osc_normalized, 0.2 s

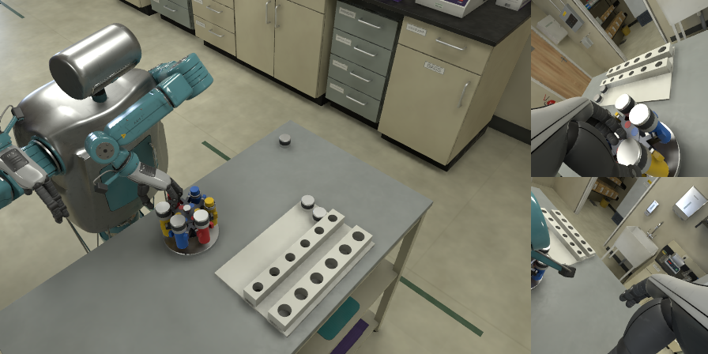R 299 -314 322, 0 0 -100, 100 -1 0, 96, tips 15 -12 123, 21 106 124, 4 106 125. L 377 -83 151, 1 2 -100, -78 -63 -2, 41, tips 15 -19 124, 21 -75 126, 4 -75 125. Base. Camera 1035 -568 1016, -40 59 -70, 83 56 1

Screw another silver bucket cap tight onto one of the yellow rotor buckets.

[0.000, 0.000, 0.000, 0.000, 0.000, 0.000, -1.00, 0.000, 0.000, 0.000, 0.000, 0.000, 0.000, 0.000, 0.000, 0.000, 0.002, -0.001, -0.032, -0.005, -0.005, 0.312, 0.35, 0.001, -0.026, 0.000, 0.000, 0.028, 0.000, 0.000, 0.025, 0.004, 0.000, 0.000, 0.000]
